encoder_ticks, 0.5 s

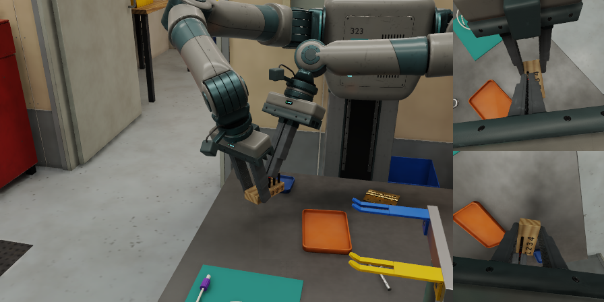R joints 108 37 -124 77 -51 80 -117, 642 -281 89, -27 19 -94, -58 -82 0, 39. L joints 95 -6 -93 87 -112 71 -117, 618 -252 129, 41 -29 -86, -58 -82 -1, 2. Torso joints 642. Camera 1525 -171 598, -89 -18 -42, -18 98 -2
3278,2467,632,2920,1464,2955,712,39,3129,1978,987,3040,775,2861,714,2,642

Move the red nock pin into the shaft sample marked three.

3278,2467,632,2918,1465,2957,711,0,3131,1977,989,3038,778,2862,713,17,642
